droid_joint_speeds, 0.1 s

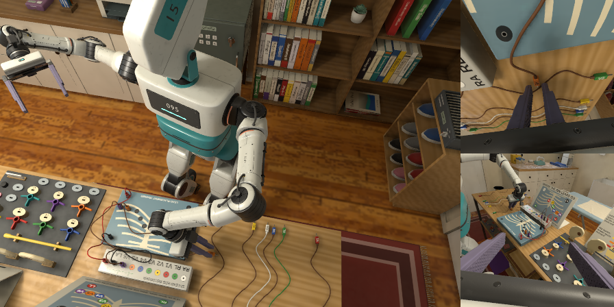R joints 138 115 -100 98 -42 100 -55, 309 -432 352, 42 79 -44, 88 -47 0, 128. L joints 97 26 -124 95 -91 94 -7, 419 280 41, -16 55 -82, -96 -28 0, 20. Torso joints 318. Base. Camera 639 459 1145, -48 -24 -84, -47 88 2

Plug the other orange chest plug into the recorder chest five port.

[0.00, 0.00, 0.00, 0.00, 0.00, 0.00, 0.00, 0.00, -0.10, -0.02, -0.03, -0.05, -0.07, -0.08, 0.02, 0.85, 0.000, 0.000, 0.000, 0.00]
